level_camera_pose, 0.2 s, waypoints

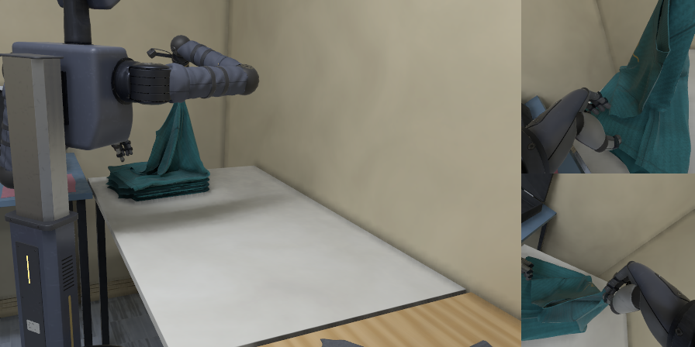R -305 224 1843, 3 99 10, -23 -9 97, 0, tips 13 44 122, 16 59 126, 3 58 126, -13 51 121, -28 53 109. L -492 453 1792, 36 93 6, -11 11 -99, 58, tips 15 -12 125, 21 -84 125, 4 -86 125, -12 -86 121, -28 -87 109. Base. Camera 603, 1 27 96, 100 -5 0
R424556711503599510477491597000t500500500i500500500m500500500r500500500l500500500 L377613698536593506489511401058t500500500i500500500m500500500r500500500l500500500 B500500500

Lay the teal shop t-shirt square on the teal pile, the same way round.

Rt506527485i504478491m501489495l500501500 L380611698541591508502508400058i500502500r500503500l500502500
